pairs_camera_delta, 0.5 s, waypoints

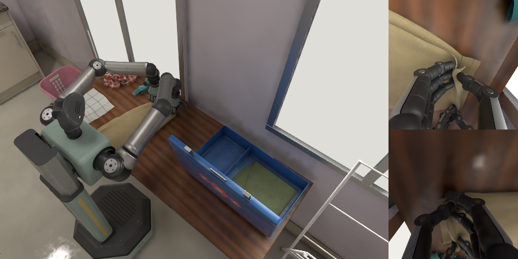R -127 -118 1862, -8 60 80, -60 61 -52, 1, tips 0 -5 142, 23 -5 143, 0 13 146, -23 -2 145. L -241 -184 1904, 1 63 77, 62 -62 49, 8, tips 0 16 143, 23 -7 145, 0 -10 147, -23 -3 145. Base. Camera 1452, 0 -60 -80

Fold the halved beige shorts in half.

R: position x=+0 y=+0 z=+0 rotation rx=+0.0 ry=+0.0 rz=+0.0 grip=-1 thumb thumb_x=+0 thumb_y=+9 thumb_z=-5 index index_x=+0 index_y=+1 index_z=+0 middle middle_x=+0 middle_y=-10 middle_z=-3 ring ring_x=+0 ring_y=-4 ring_z=-2 | L: position x=+0 y=-5 z=-1 rotation rx=-0.1 ry=+0.4 rz=+1.4 grip=+37 thumb thumb_x=+0 thumb_y=+16 thumb_z=+2 index index_x=+0 index_y=-23 index_z=+2 middle middle_x=+0 middle_y=-21 middle_z=+0 ring ring_x=+0 ring_y=-28 ring_z=+2 | base forward=+0 left=+0 turn_left=+0.0
